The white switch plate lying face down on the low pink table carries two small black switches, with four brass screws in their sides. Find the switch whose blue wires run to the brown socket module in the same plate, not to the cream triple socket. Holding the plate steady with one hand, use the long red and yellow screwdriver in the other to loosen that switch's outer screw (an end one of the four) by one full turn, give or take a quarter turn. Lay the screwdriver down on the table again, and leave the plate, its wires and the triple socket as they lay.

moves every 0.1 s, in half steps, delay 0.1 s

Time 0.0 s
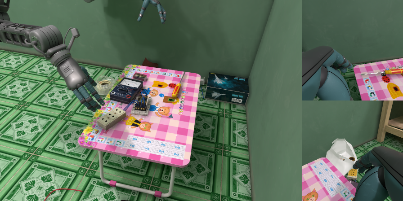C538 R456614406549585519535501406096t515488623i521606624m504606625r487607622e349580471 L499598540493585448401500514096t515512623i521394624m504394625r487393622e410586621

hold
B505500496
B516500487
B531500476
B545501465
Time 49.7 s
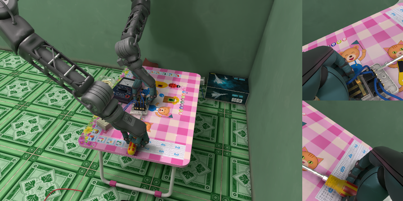C538 R487652388498600507598503482021t515526625i524562626m506563625r490543556e396549411 L491650446480596482403484519035t514479624i521429625m504429625r487430621e488567544

Rt501514497i499493498
Rt501513497m499494497
Rt501511497i499494498
Rt502517495i499491497m500492496r500500501
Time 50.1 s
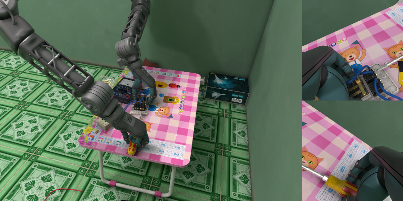C538 R487652388498600507598503482022t514526625i524562626m506563626r490543556e396549411 L491650446480596482403484519035t514479624i521429625m504429625r487430621e488567544

Rt503525492i498488496m500489495
Rt503526492i498487496
Rm499488496
Rr500500499
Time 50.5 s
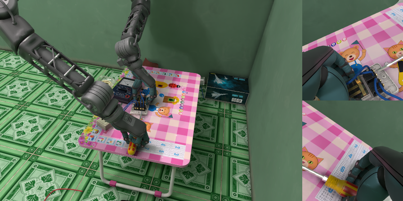C538 R487652388498600507598503482021t515526624i524562626m507563625r490543557e396549411 L491650446480596482403484519035t514479624i521429625m504429625r487430621e488567544

hold
hold
R501496502501502502500
R501494504
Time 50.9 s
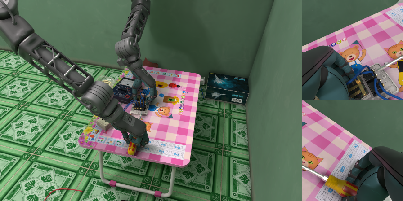C538 R487652388498600507598503482021t515526625i524562626m506563626r490543556e396549411 L491650446480596482403484519035t514479624i521429625m504429625r487430621e488567544

R502494506501502502500e504488493
R500496508e504490493
R501496504499500502500e501496498
hold
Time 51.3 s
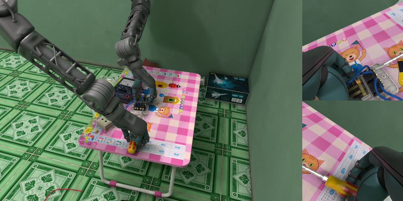C538 R487651389497600507598505481021t515526625i524562626m506563626r490543556e397548410 L491650446480596482403484519035t514479624i521429625m504429625r487430621e488567544

hold
hold
R498502501
R499502502
R499502502
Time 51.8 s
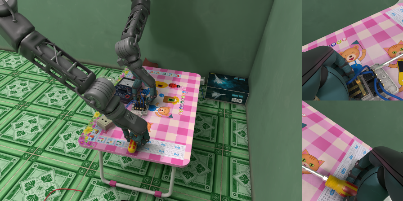C538 R488651389496600507598505481021t515526625i524562626m506563626r490543556e397548410 L491650446480596482403484519035t514479624i521429625m504429625r487430621e488567544

R499502502
R496502501
hold
hold
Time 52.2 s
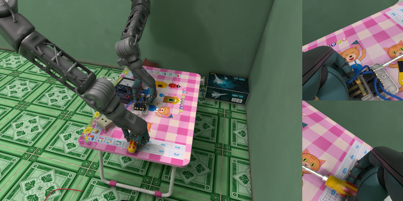C538 R487651390496600507598505481021t515526625i524562626m506563626r490543556e397548410 L491650446480596482403484519035t514479624i521429625m504429625r487430621e488567544

R500500500
hold
R500500500501500498500
R500498500501500496500
R499498502
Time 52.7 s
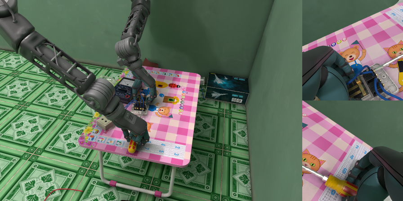C538 R487651390497600507598504481021t515526625i524562626m506563626r490543556e396548410 L491650446480596482403484519035t514479624i521429625m504429625r487430621e488567544

hold
R499500504
R500500506
hold
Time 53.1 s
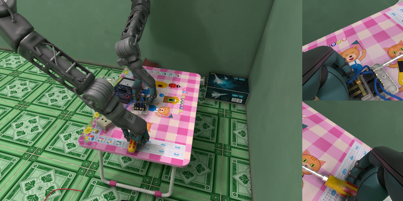C538 R487651390498600507598503481021t514526625i524562626m506563626r490543556e396548410 L491650446480596482403484519035t514479624i521429625m504429625r487430621e488567544

hold
R499500504498500492500
R497500505498500486500
R495500505496498478500
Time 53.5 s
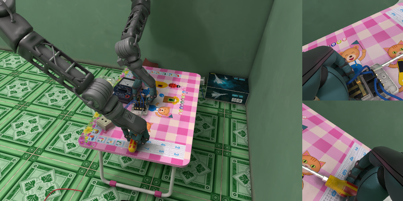C538 R487651390501600506598500481021t514526624i524562626m506563626r490543556e395548410 L491650446480596482403484519035t514479624i521429625m504429625r487430621e488567545

R497498505494498472500
R495498505494498472500
R495498505494500472500
R497500505495500474500m499487494
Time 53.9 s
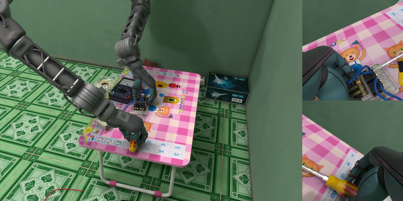C538 R488650390519598503597482482021t514527624i524562626m506563626r490543556e389551413 L491650446480596482403484519035t514479624i521429625m504429625r487430621e488567545

R495502504496500478500
R494500502
R494500502498500494500
hold
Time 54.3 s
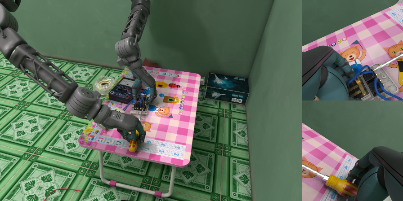C538 R487650390530595501594470483021t514527624i524563626m506564627r490543556e382563425 L491650446480596482403484519035t514479624i521429625m504429625r487430621e488567544

hold
R501498502499500490500e494522524
R499498502497500480500
R495500504494498472500
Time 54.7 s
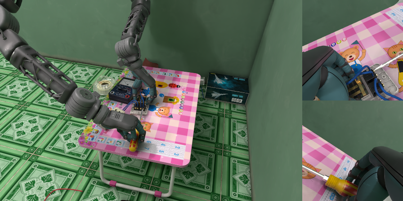C538 R488650390537593500592464483021t514527624i524563626m506564627r490543556e381567430 L491650446480596482403484519035t514479624i521429625m504429625r487430621e488568545

R492500502493498467500
R490502503494500464500
R492502502494500464500t504524493i497485495m500486493
R494502502493500469500
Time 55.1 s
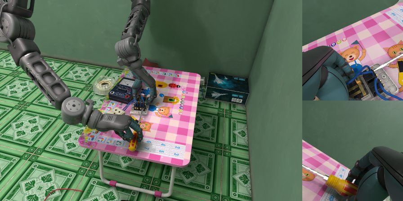C538 R487650391555583497582445485021t514527624i524563626m506564627r490543556e384577443 L491650446480596482403484519035t514479624i521429625m504429625r487430621e488567544

R497500503494500477500
R499500502496500487500
Lt502462485i499519494m501507498r501505499
hold
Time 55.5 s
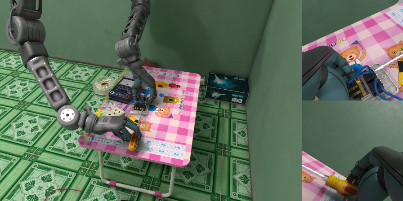C538 R487649391567574495573433487021t514527624i523562626m506563626r490543556e389581450 L491650446480596482403484519035t514479624i521429625m504429625r487430621e488567544

hold
R501500502502500508500
R502500501504500515500
R502500499502500516500
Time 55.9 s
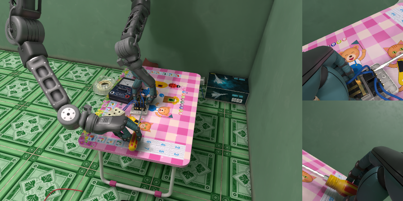C538 R487649391562578496577438486021t514527624i523562626m506563626r490543556e388580448 L491650446480596482403484519035t514479624i520429625m505429625r488430621e488567544

R500500500501500512500
R501500502502502508500
R500500500502502506500
hold
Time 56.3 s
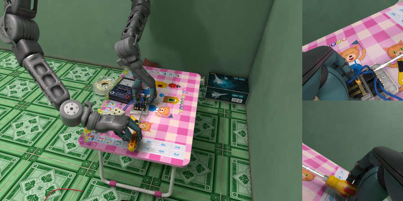C538 R487650391556582497581444485021t514526625i523561626m506562626r490543556e385578446 L491650446480596482403484519035t514478624i520429625m505429625r488430621e488567544

Rt504526491i498487495m499488494
hold
hold
Rt503520495i499490497m500491496
Rt503516496i499493497m500493496
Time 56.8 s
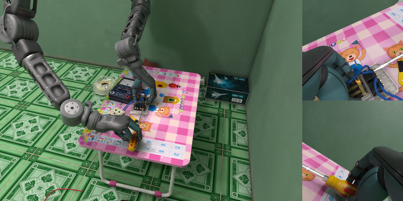C538 R487650391556583497582444485021t514526624i523561626m506562625r490543556e385578446 L491650446480596482403484519035t514478624i520429625m505429625r488430621e488567544

Rt503513497i499494498m500494497
Rt502511498i499495498m499495498
Rt502509499i500496499m499496499
Rt502508499r500500501
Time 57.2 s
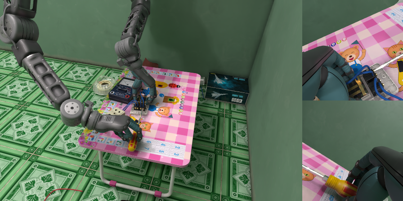C538 R487650391556583497581444485023t515525625i524562625m506563625r490543556e385578446 L491650446480596482403484519035t514478624i520429625m505429625r488430621e488567544

R500500500501502502500t502507499i500497500m500497499r500499502e493494491
R502500499503502512500r500499503
R504500501505500524500t501507499r500499503
R506500500506500528500t501506499i499497499m500498499r500499503
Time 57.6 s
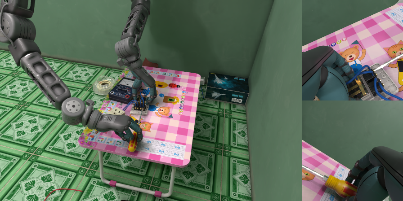C538 R487650391551586497584449484023t515525625i524562626m506563626r490542558e384577444 L491650446480596482403484519035t514478624i520429625m505429625r488430621e488567544

R506500500506500528500
R505502503506500528500i499498499
R503500503505500526500r500500501
R501500502504502515500i500498499
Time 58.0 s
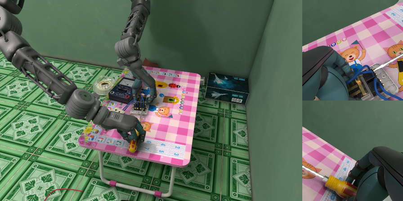C538 R488651391531595501594470482024t514524625i524562626m506563625r490541561e383563425 L491650446480596482403484519035t514478624i520429625m505429625r488430621e488567545

R498502501r500500501
hold
R499500502501500502500
hold
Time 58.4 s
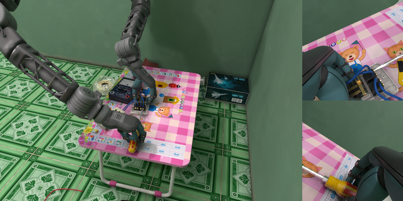C538 R487651390529596501594472481024t515524625i524562625m506563625r490541562e383561423 L491650446480596482403484519035t514478624i520429625m505429625r488430621e488567544

Lt503463486i500520495m500508499
R499502504
R504502505503498510500
R505502505505498519500e536442442
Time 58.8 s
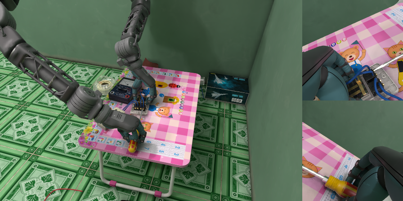C538 R487651391527596501595473481024t514524625i524562625m506563625r490541562e383560422 L491650446480596482403484519035t515478624i521429625m504429625r488430621e488567544

R506498498505500526500e545432438
R500500500506502528500e540450458
R500502500506502528500
R500504500504502528500
